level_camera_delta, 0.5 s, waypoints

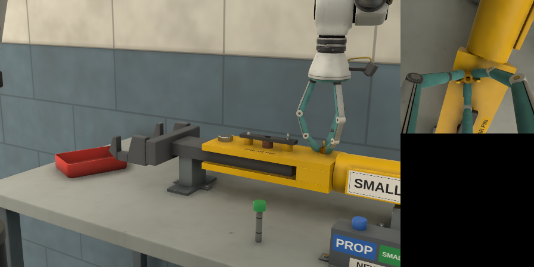R 270 277 1008, 0 100 0, -71 1 -71, 14, tips 0 -11 199, 12 7 200, -12 8 200. Base. Camera 420, 0 24 97, 100 -1 0

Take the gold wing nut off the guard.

R500500500500500500514t500492500i506504500m494503500 B500500500
